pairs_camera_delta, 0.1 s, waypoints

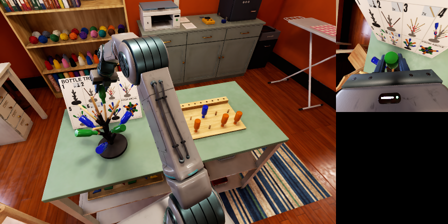R -333 -111 822, -43 53 73, 76 -21 61, 34. Base. Head -28 46. Camera 788, 0 -70 -71

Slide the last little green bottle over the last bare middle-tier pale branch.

position x=+0 y=+8 z=+1 rotation rx=-0.9 ry=+0.3 rz=+0.4 grip=-3 | base forward=+0 left=+0 turn_left=+0.0 | head pan=+0.4 tilt=+0.0
